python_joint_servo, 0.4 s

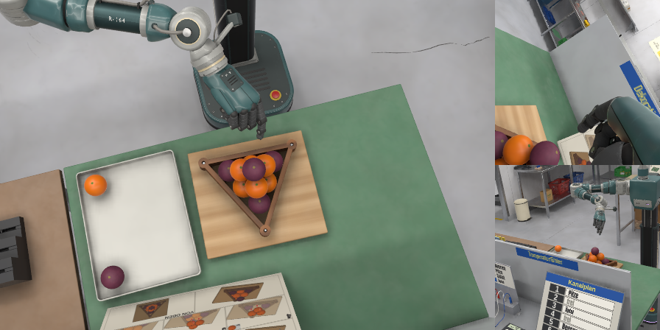R joints 91 65 -96 133 38 -53 44, 510 -123 232, 41 -9 -91, 74 61 28, 51, tips 15 2 124, 15 91 126, 6 43 74, -10 42 63, -22 40 58. Torso joints 766. Base. Camera 813 -193 1100, -24 6 -97, 25 97 0
arm.servo_j([1.589, 1.140, -1.668, 2.324, 0.658, -0.929, 0.761])
arm.gripper.move(0.051)
arm.move_thumb(0.015, 0.002, 0.124)
arm.move_index(0.015, 0.091, 0.126)
arm.move_middle(0.006, 0.043, 0.074)
arm.move_ring(-0.010, 0.042, 0.063)
arm.move_little(-0.022, 0.040, 0.058)
torso.move(0.766)
base.move(0.000, 0.000, 0.000)

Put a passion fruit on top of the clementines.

arm.servo_j([1.595, 1.195, -1.651, 2.417, 0.672, -0.972, 0.770])
arm.gripper.move(0.050)
arm.move_index(0.015, 0.091, 0.125)
arm.move_ring(-0.010, 0.041, 0.065)
arm.move_little(-0.021, 0.040, 0.059)
